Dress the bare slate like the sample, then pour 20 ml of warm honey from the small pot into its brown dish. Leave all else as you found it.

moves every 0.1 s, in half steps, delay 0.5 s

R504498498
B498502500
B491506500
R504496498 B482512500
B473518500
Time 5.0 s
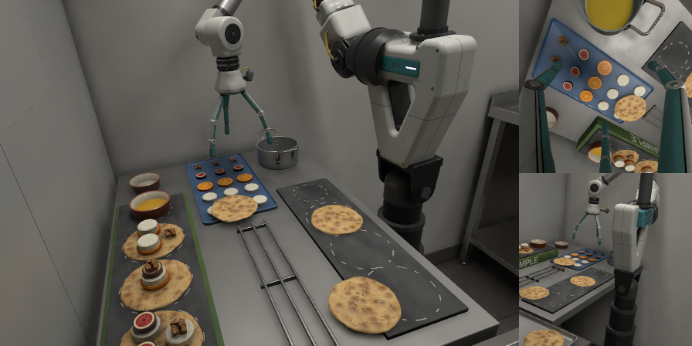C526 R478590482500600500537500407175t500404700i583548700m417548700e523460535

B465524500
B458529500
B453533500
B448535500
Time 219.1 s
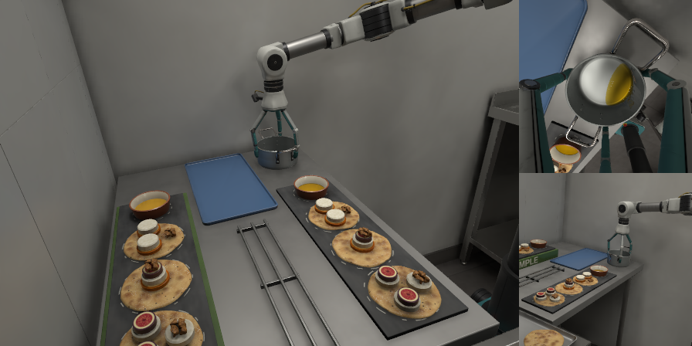C526 R507614517500600500594500533130t500430699i562536700m437536700e592521541

R504492500t500499500i501500500m499500500
R504488500t500499500i501501500m499501500
R504474500t500499500i502501500m498501500
R504456498t500498500i502501500m498501500
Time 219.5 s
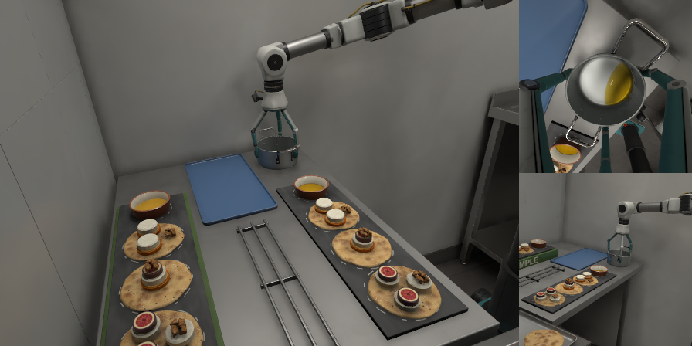C526 R507614517500600500594500533130t500430699i562536700m437536700e592521541

R504430498t500493500i505502500m495502500
R504410498t500488500i509505500m491505500
R504400498t500489500i509505500m492505500
R504400500t500494500i505503500m496503500
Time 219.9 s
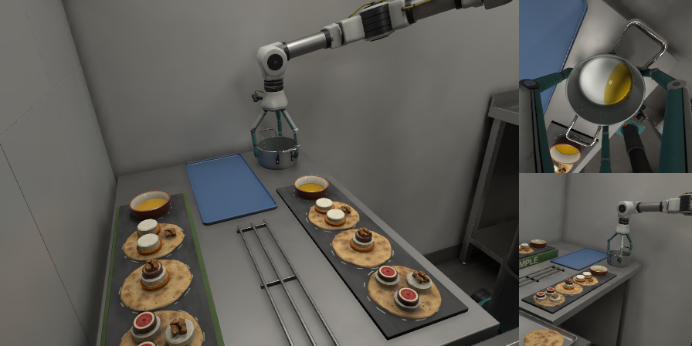C526 R507613517500600500594500533134t500428699i563537700m436537700e592521541

R504412498
R504426498
R504450500
hold
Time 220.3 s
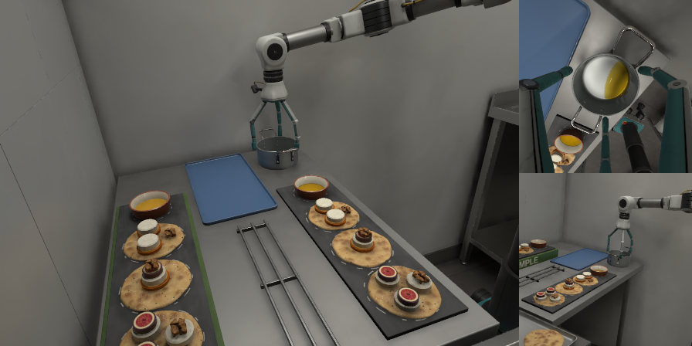C526 R507604517500600500594500533147t500420699i569540700m430540700e592517544

hold
hold
hold
hold
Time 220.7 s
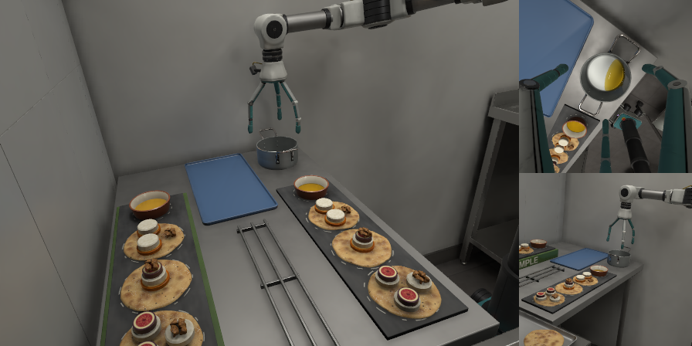C526 R507590517500600500594500533158t500414699i574543700m426543700e592512546

hold
hold
hold
hold
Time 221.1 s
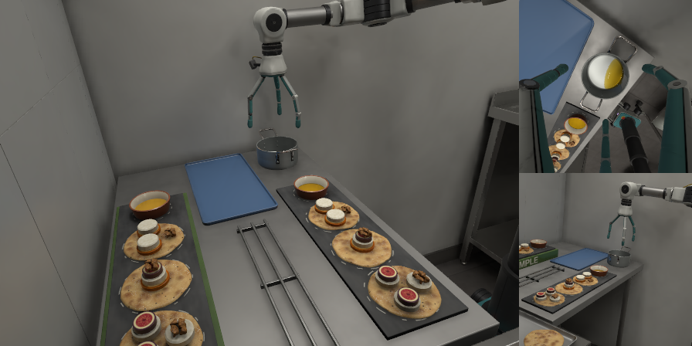C526 R507587517500600500594500533158t500414699i574543700m426543700e592511546

hold
hold
hold
hold
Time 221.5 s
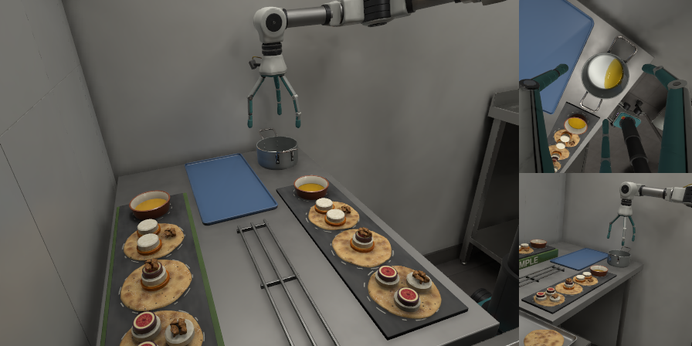C526 R507587517500600500594500533158t500414699i574543700m426543700e592511546

hold
hold
hold
hold
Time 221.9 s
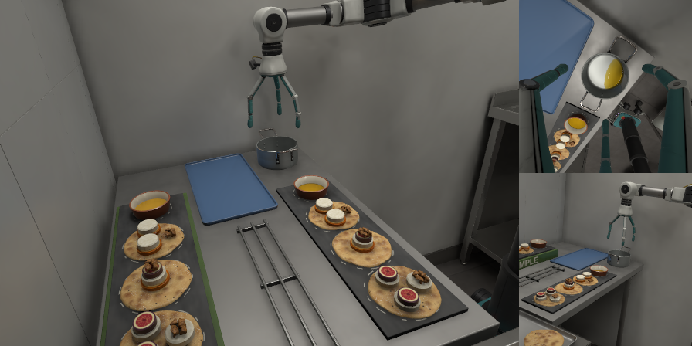C526 R507587517500600500594500533158t500414699i574543700m426543700e592511546

hold
hold
hold
hold
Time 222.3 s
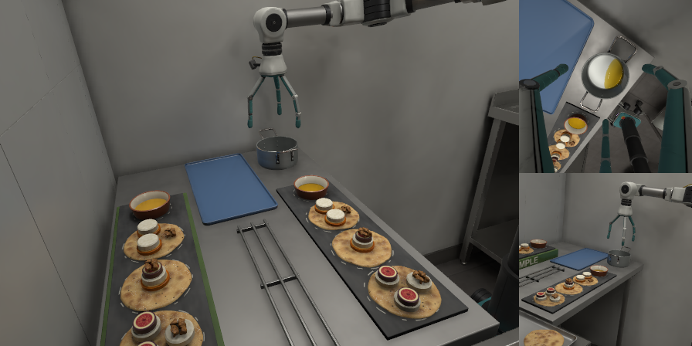C526 R507587517500600500594500533158t500414699i574543700m426543700e592511546

done
